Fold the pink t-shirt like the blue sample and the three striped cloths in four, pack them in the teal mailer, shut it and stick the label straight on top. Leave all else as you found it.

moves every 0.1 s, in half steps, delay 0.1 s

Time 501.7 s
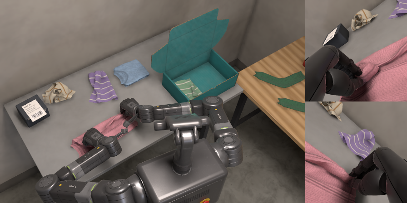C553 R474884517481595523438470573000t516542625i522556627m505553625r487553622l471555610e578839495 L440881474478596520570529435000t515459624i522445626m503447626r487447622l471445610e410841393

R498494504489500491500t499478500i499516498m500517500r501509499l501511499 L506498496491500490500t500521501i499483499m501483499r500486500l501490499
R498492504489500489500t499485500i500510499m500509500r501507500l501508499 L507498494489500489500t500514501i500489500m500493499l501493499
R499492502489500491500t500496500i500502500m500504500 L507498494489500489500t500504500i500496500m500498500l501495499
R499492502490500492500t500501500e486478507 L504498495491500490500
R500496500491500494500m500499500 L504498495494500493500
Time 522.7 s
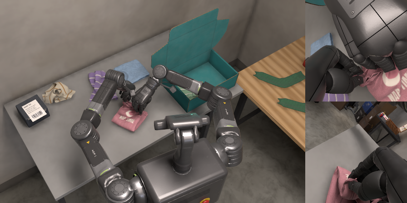C553 R497868510481597486438477425000t515537624i522550626m503548626r488547622l473549609e585828499 L478868526481597487438477425000t517456624i523443627m503453625r487453622l472451609e442819443

R518532518501492503500 L514534514501492503500
R515534517501492503500 L511534511501492503500
R512536513502492501500 L510536508501494503500
R511532511502494501500 L507532505502494501500
R508528507502496501500 L503530503502496501500
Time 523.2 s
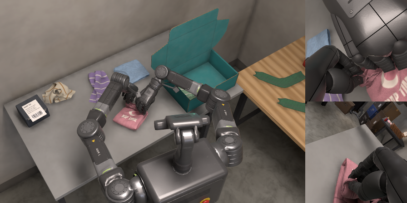C553 R500876514480597486443477421000t515537624i522550626m503548626r488547622l473549609e583831498 L480876529480597486442477422000t517456624i523443627m503453625r487453622l472451609e447821445

R507524505 L504524502502496501500
R502516501 L503516499
R501510498501498498500 L501510498
hold
hold
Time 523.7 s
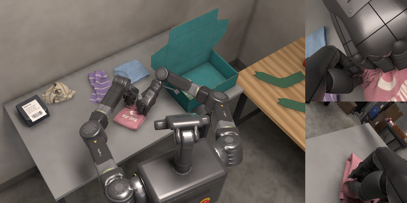C553 R501880514480597486444477420000t515537624i522550626m503548626r488547622l473549609e582833497 L481880529480597486444477420000t517456624i523443627m503453625r487453622l472451609e448824445

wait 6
R500498500
R502498501503500499500t505537480i497478489m502491493r499504500l499504500 L500498500503500497500t504464478i496528487m502506495r500496500l499497500
R502496501504500495500t502515494i499497497m501505498r499511500l498510501 L500498500504500495500t501489493i498509495m501493499r500488501l498489501
R502496501505500493500t500491500i500515500m500521501r499520500l499521501 L502498501506500491500t499515500i498489499m500480501r500480500l499482501
R503496503506500491500t500484501i499519499m501516500r500520500l500517500 L501496503506500491500t498523501i498488498m500483501r500479501l501482500
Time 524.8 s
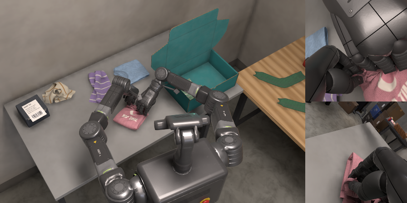C553 R502880515482598488443480420000t515539623i521554626m503553626r487554622l471556610e582832498 L481880530482598488443479420000t517455623i523441627m504449624r487445622l470444610e447824445

R503496503508500490500t500480502i499519499m501516499l501510499 L502496505508500490500t498526502i498486498m501481501r501488499l501490499
R503496503508500490500t500489501i500510500m501507499l501507499e495482507 L505496504508500490500t499513501i500493499m501491500r501494499l501493499
R503496503508500490500t500497500i500502500 L504498502506500490500t500503500m500496500l501496499
R503496503505500493500t500501500m500500501 L504496502505500493500i501501500r500499500
Ri500498500m500499500 L500496500504500495500t500498500m500501500
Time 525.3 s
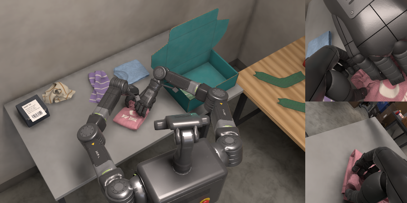C553 R503880517490599493442489419036t515521624i521572625m504572625r487571622l473573609e581829499 L482880532490599493442488419036t515479625i521428625m504428625r488428621l472427609e446827443

R501498498501500498500t500501500
L499498497
hold
hold
R500494500501500498500t500496500i500504500m500504500r500505500l500504500 L503494499t500504500i500496500m500496500r500496500l500496500
R502488501t500493500i500507500m500508500r500508500l500507500 L504488502501500498500t500507500i500493500m500493500r500493500l500493500
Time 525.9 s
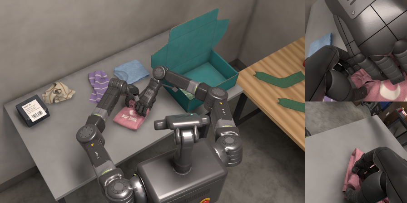C553 R503880517491599494442490419035t515521624i521572625m504572625r487572622l473575609e581829499 L482880532491599494442490419035t515478625i521428625m504428625r488427622l472426609e445827443

R503478503503500497500 L503478503503500497500
R504470502504500495500 L501468503504500495500
R498456495505500493500m500501500 L496456494505498493500
R491448485505498493500 L487448484505498493500e467482486
R482448475504496495500 L476450473504496495500
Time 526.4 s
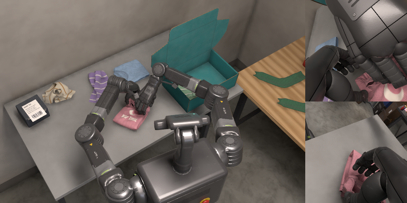C553 R503871517496600497442495418048t515515624i521578625m504578625r487579622l473581609e581824500 L482871531496600498442496418047t515484625i521422625m504422625r488421622l472420609e442825442

R477456467504496495500 L470456468
R475466462 L469466464502498496500
R473472461503498497500 L468472463502498496500
R469478459 L465478458502496496500
R466480456501496498500e476488501 L462480454502496496500
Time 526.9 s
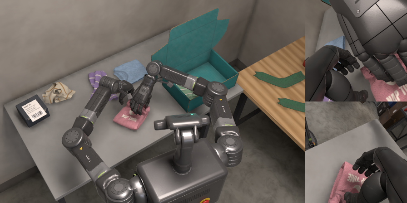C553 R497864509498600499444499417048t515515624i521578625m504578625r487579622l473581609e578821501 L475864524498600499444498417047t515484625i521422625m504422625r488421622l472420609e430823434

R463484453501496498500 L459484451
R463486453 L459488451501498498500
R466492456501498498500 L464492455
R472494463 L472494463
R481496473 L481496473e479494476
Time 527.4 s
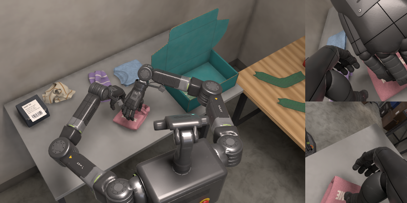C553 R488862498500600500446500416048t515515624i521578625m504578625r487579622l473581609e572820500 L465862513500600500446500416047t515484625i521422625m504422625r488421622l472420609e420824424

R490498483 L488496482
R497498492
hold
hold
hold
L501498498
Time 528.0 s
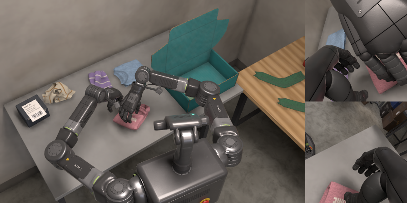C553 R487862497500600500446500416048t515515624i521578625m504578625r487579622l473581609e570820500 L464862511500600500446500416047t515484625i521422625m504422625r488421622l472420609e418823422

hold
R503498499
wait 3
R503502497 L502502496501498498500
R504508495502498501500 L502508494
R503518493503496499500 L505516489503498499500
R503526493505496498500 L507524488505496498500
R504534491506496496500 L507536483508496497500
